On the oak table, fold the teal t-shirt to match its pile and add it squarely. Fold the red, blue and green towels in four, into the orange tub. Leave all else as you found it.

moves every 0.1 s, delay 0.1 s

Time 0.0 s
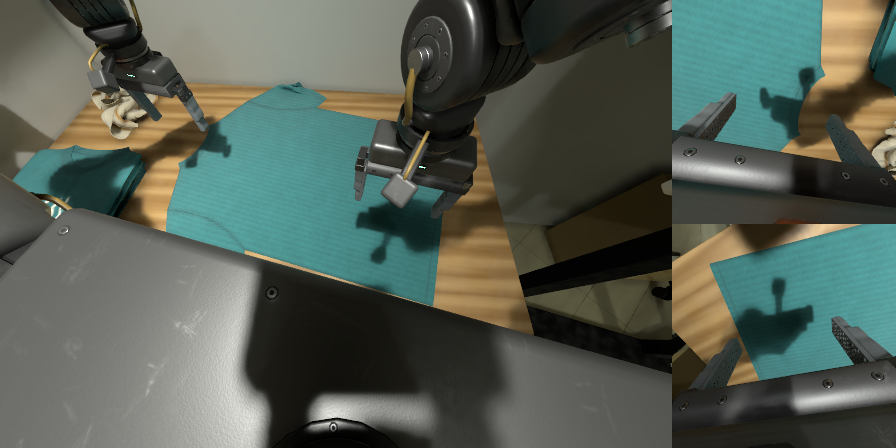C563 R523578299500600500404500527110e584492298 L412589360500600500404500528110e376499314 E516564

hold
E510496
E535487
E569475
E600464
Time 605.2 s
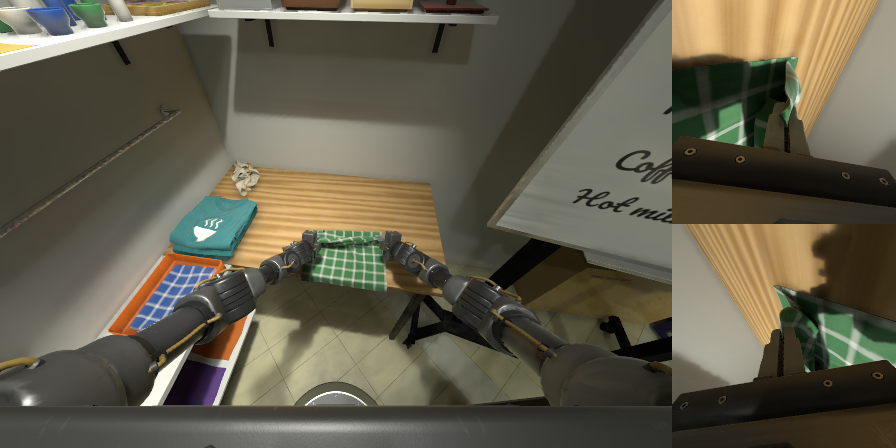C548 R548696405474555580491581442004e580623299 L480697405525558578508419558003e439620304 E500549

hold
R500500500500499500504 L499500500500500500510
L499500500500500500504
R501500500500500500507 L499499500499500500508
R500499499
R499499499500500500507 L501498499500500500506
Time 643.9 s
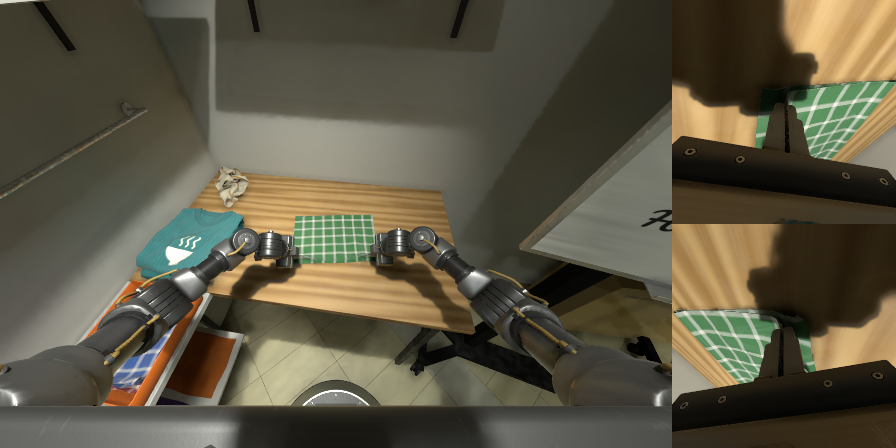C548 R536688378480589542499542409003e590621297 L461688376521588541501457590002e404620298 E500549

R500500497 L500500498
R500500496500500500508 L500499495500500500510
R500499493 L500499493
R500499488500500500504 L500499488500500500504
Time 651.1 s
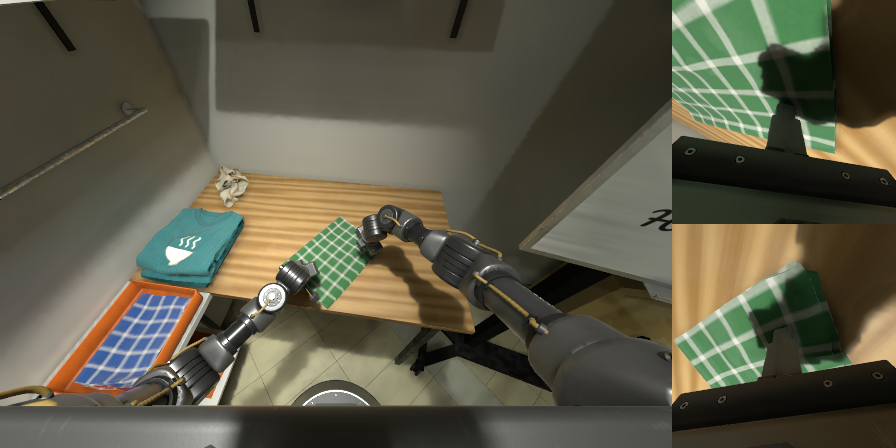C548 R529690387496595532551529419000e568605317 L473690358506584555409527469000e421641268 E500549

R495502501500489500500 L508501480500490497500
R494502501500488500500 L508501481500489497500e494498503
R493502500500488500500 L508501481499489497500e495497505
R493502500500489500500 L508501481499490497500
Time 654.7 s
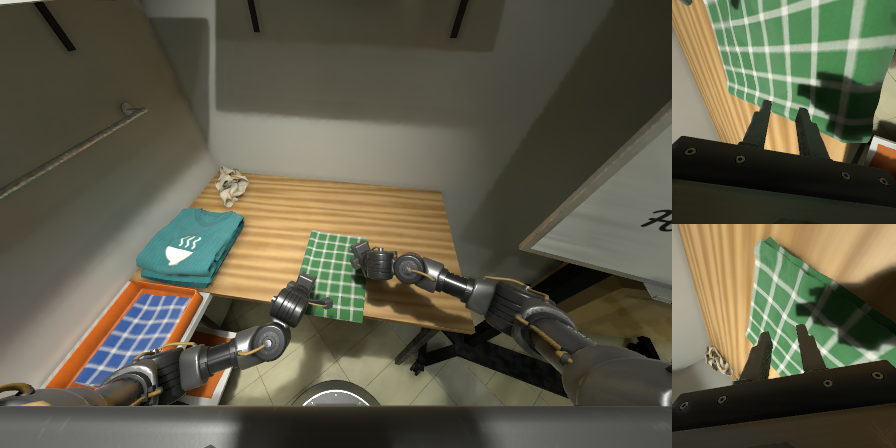C548 R516675368475572565535569437037e595620296 L476676342511573567461565435037e407638269 E500549

R498498479508514509508 L489498510505498491508
R498499478508514510500 L489497512506497490500
R497500475507514510511 L487499513507497488510
R497502471507514509500 L485501515508496486500
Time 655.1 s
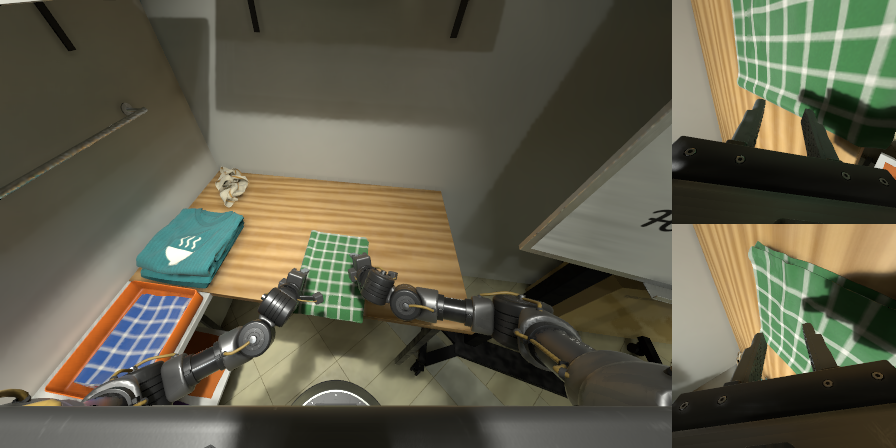C548 R515674359479562576513579440052e596623291 L472675346518566573473574439052e402638262 E500549

R496505468508513508504 L483503516509496486505
R497506472507511506500 L485503514507497488500
R498505480505508504500 L488503510505498492500
R499502490503505502500 L494502505503499495500
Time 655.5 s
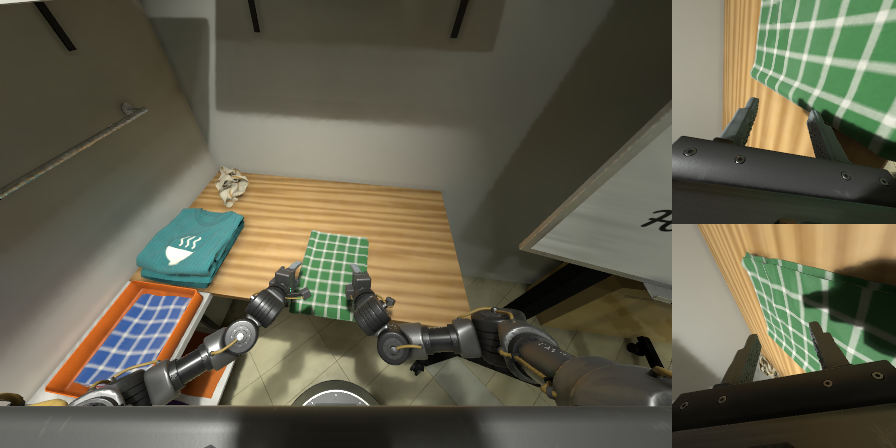C548 R514676348486553583495584446060e588630287 L466676352525555580490584446060e396637258 E500549

L498501502
R500500500
hold
hold
B496500500
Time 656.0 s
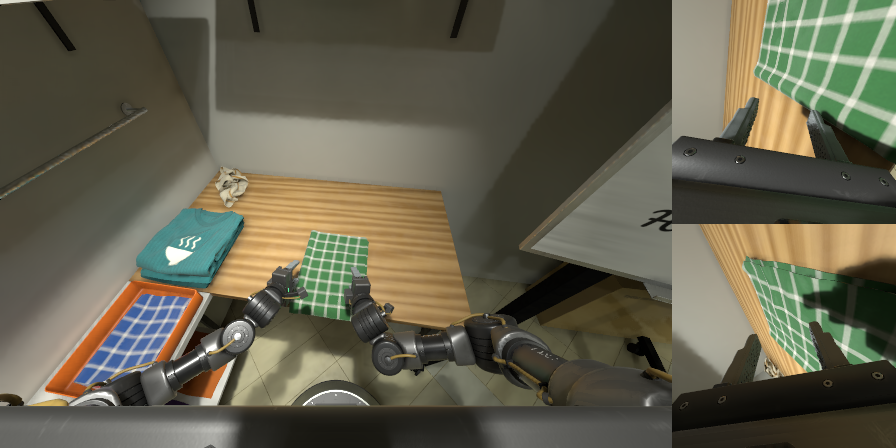C548 R513676346488552585493585447060e584632284 L465676353526552581493585447060e395637257 E500549

B485500500
B469500500
B456500501
B449500501
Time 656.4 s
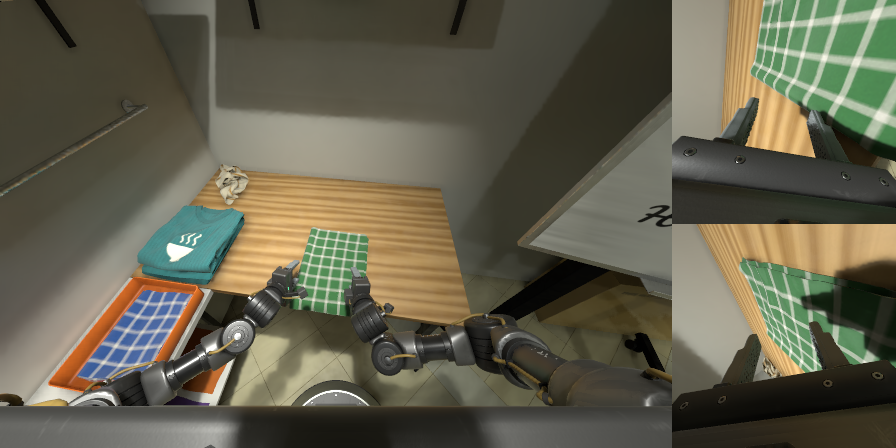C548 R513677345488552584493584447060e584632281 L465677352526553581493584447060e395636254 E500549

B448500501
B452500501
B463500501
B478500500
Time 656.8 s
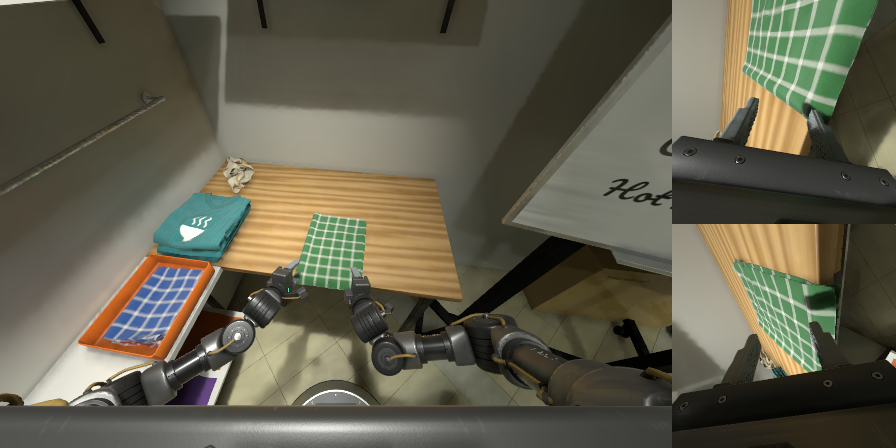C548 R513676347488551585493585448060e584632285 L465676354526552581493585448060e395637258 E500549

hold
hold
hold
hold
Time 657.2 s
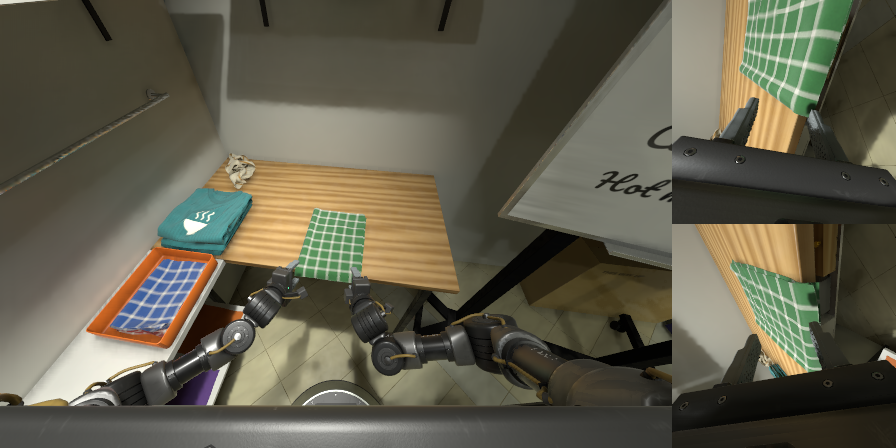C548 R513676346488551585493585448060e584632284 L465676353526552581493585448060e395637257 E500549

hold
hold
hold
hold
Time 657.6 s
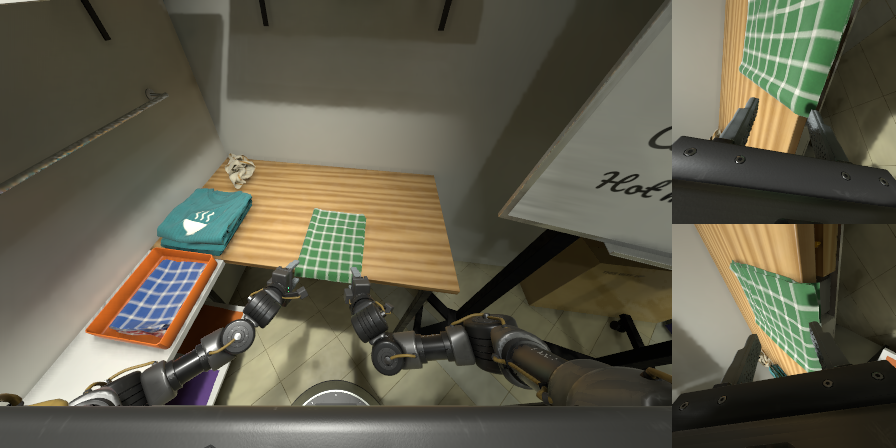C548 R513676346488551585493585448060e584632285 L465676353526552581493585448060e395637257 E500549

R501506500 L501506500
R502512499500500500505 L502512499500500500504
R502520498 L503520498
R502524500 L503524499500500500505
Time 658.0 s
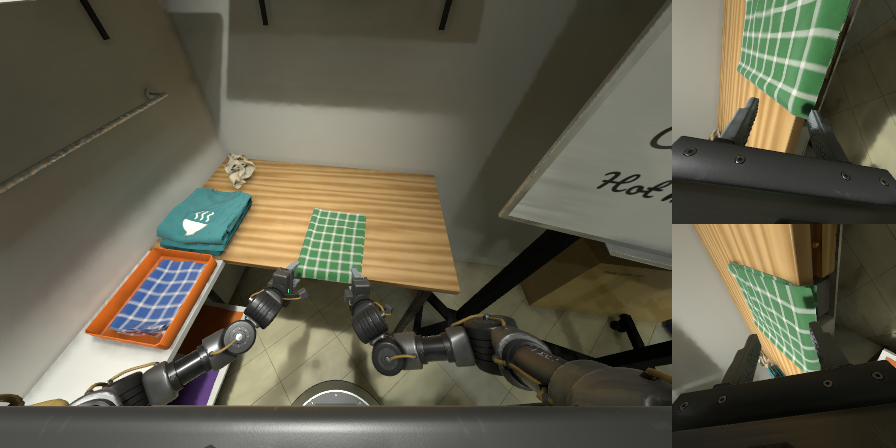C548 R514679346488552585493585447062e585633283 L465679353526553581493585447060e396637256 E500549

R502526502 L502526501
R501524504 L501525504
R501520508 L501521508
R502515513 L502515513e508500513
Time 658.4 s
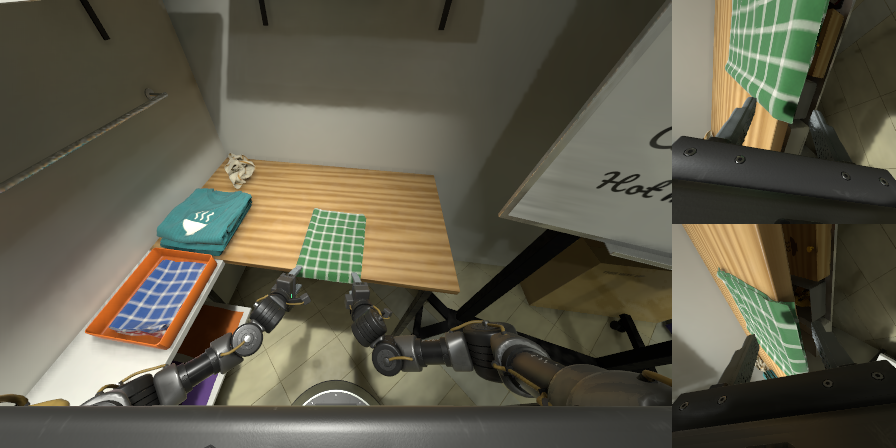C548 R514689347488551585493585448065e583634280 L466689353526553581493585447065e400639256 E500549

R503509518 L502508519
R503504521e501494511 L503503521
R502500519 L503501518
R502499512500500500489 L502500512500501500489
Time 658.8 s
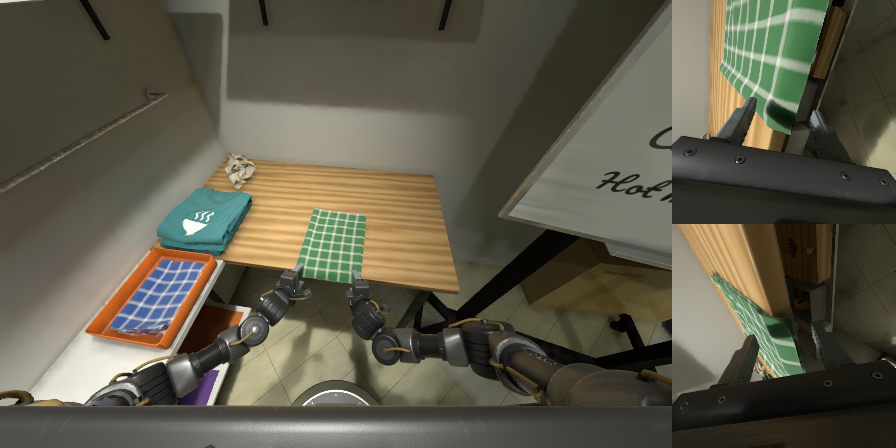C548 R515693353488551585493585448065e583634282 L467693360526552581493585448065e404639262 E500549

R501495505 L501495505
R500492500500500500479 L500491500500500500475
R499490497 L499490497
R500489497500500500486 L499490496500500500477
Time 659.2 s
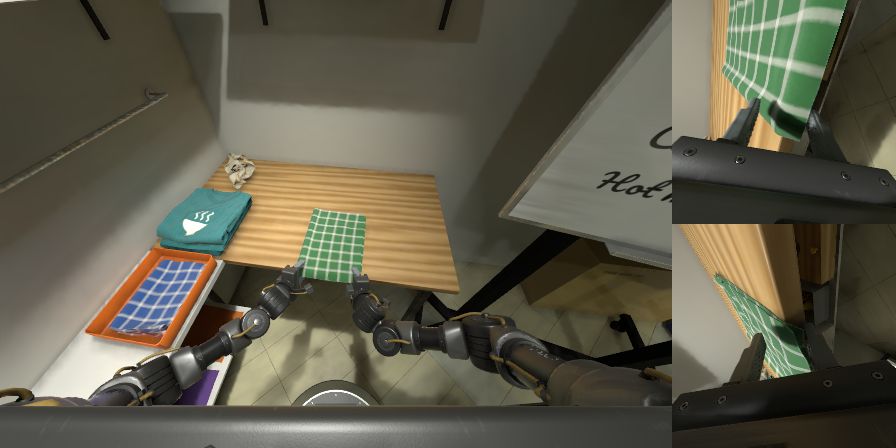C548 R516691356488551585493585448041e583632284 L467691363526552581493585448049e404639264 E500549

R500491496 L499491496500500500500
R500491498500500500487 L500493497500500500487
L500496499
R500500500500500500486 L500499500500500500493
